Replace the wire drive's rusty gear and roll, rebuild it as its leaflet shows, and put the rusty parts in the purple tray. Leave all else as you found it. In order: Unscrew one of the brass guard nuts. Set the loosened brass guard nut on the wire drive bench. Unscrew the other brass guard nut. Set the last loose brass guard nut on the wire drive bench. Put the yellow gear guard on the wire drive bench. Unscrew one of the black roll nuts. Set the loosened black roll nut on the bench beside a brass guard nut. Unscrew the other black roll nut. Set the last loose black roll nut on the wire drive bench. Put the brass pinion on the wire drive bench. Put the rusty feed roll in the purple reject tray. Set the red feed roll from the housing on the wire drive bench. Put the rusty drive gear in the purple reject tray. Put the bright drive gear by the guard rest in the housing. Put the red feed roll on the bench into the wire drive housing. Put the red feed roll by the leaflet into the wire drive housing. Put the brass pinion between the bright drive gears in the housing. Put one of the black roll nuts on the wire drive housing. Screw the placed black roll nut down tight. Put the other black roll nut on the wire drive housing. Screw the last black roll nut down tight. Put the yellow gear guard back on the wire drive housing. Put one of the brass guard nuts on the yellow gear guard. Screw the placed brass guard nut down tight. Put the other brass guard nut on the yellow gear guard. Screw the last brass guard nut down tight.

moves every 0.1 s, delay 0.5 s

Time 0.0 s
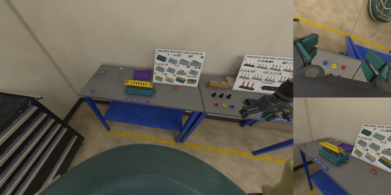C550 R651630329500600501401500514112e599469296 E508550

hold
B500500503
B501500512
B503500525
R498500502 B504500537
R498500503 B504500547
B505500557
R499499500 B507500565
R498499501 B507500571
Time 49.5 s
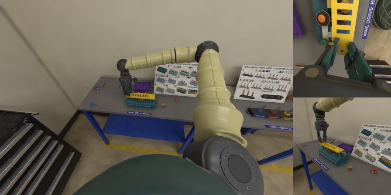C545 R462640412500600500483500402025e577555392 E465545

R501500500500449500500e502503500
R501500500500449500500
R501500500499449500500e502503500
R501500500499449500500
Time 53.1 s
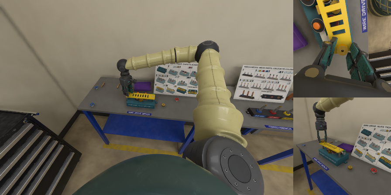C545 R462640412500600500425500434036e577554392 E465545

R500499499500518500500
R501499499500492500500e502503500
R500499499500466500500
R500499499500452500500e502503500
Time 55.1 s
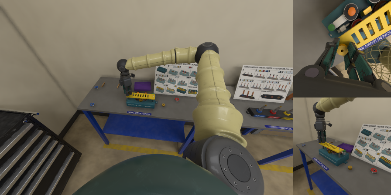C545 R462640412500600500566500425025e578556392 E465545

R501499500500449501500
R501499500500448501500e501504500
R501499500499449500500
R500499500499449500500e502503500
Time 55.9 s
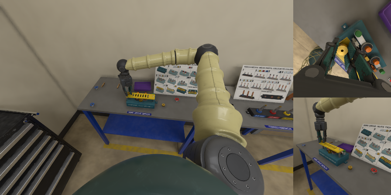C545 R462641412500600500578500562025e578559392 E465545

hold
hold
R500499500500502500514
R500499500500507500511e501503500
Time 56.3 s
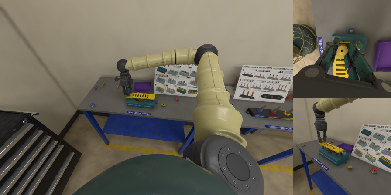C545 R462640412500600500534500594025e578559392 E465545

R500500500500523500500
R500500499500540500500e500500500
R500499499500549500500
R500500499500550499500e500499500
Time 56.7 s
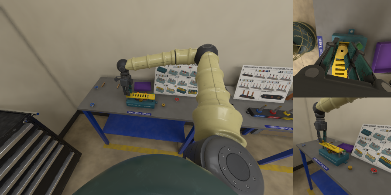C545 R462640412500600500535500594029e578559392 E465545

R499500500500549499500
R499500500500549500500e499499500
R500499499500550500500
R500499499500550499500e500499500
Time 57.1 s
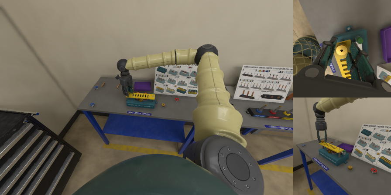C545 R463640412500600500577500564036e578559392 E465545

R499499499501549499500
R499500499501550499500e500499500
R500499499500550500500
R500500500500550500500e499499500
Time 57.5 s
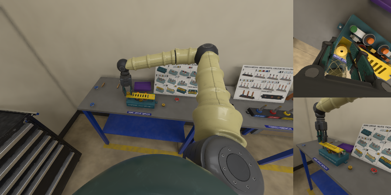C545 R463640412500600499600500494036e578558392 E465545

R500500500500549500500
R499500499500549499500e499498500
R499499499500549499500
R500500499500550499500e499498500
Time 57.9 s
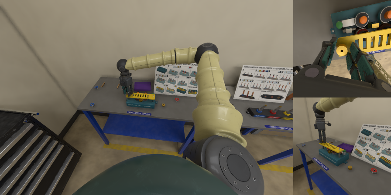C545 R463640412500600500569500427036e578557392 E465545

R500499500501550500500
R500499500501550500500e499499500
R499499500500550500500
R499500499500550500500e499498500
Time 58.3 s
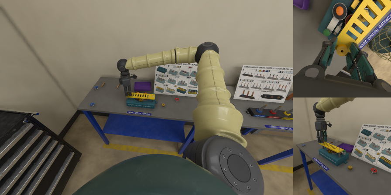C545 R462640412500600499502499400036e577556392 E465545

R499499499500549499500
R500500499500549499500e499498500
R500500500500550500500
R500500500500550500500e499499500
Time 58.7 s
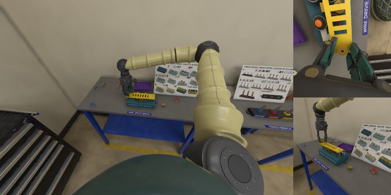C545 R463640412500600500432500426036e577555392 E465545

R500499500500551500500
R500499499500551499500e498497500
R499499499500552499500
R500500499500552500482e498499500
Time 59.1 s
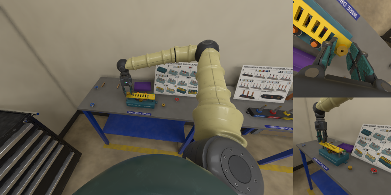C545 R463640412500600500400500492036e577553392 E465545

R500500500501539500500
R500500500500520500500
R500500499500494500500
R500500499500468500500e502503500
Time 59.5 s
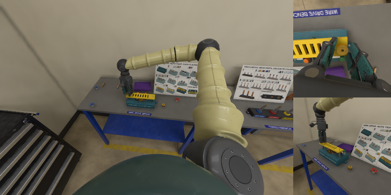C545 R462640412500600499423501564036e576552392 E465545

R500500499500454500500
R500500499500450500500e500505501
R500500499500448500500
R500500499500449501500e502505500
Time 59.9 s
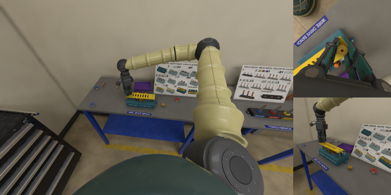C545 R462640412500600500446500584025e576551392 E465545

R500500499500449500500
R501500499499449500500e503505500
R501500499499449501500
R501500499500449501500e502504500
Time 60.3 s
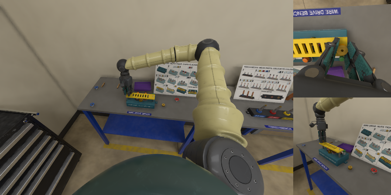C545 R462641412500600500404500527025e577553392 E465545

R501500499500449500500
R501500499500449500500e502503500
R501500499499449500500
R501500500499449500500e502504500
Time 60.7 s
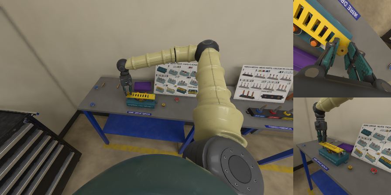C545 R462640412500600500411500454025e577554392 E465545

R501500500500449500500
R501500500500449500500e503504500
R501500500499449500500
R501500500499449500500e503504500
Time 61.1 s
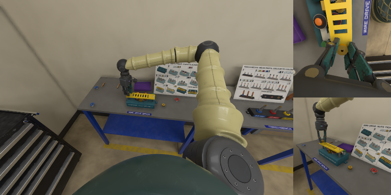C545 R462640412500600500468500405025e577555392 E465545

R501500500500449500500
R501500500500449500500e502503500
R501500500500450500500
R501500500500449500500e502504500
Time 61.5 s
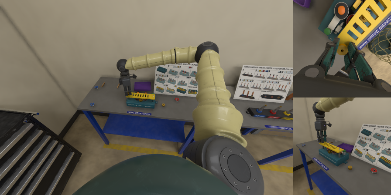C545 R462640412500600500542500409025e578556392 E465545

R501500500500449500500
R501500500499449500500e502503500
R501500501499450500500
R501500500500450501500e500503500
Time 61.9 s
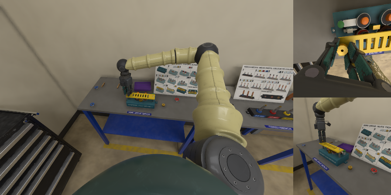C545 R462640412500600500593500464025e578557392 E465545

R500500500500449501500
R500500500500449500500e502503500
R500500500500453500500
R500498500500471500504
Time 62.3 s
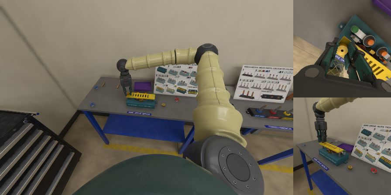C545 R462640412500600500593500538025e578558392 E465545

R500497500500490500500
R500497500
hold
R500499500500500500500
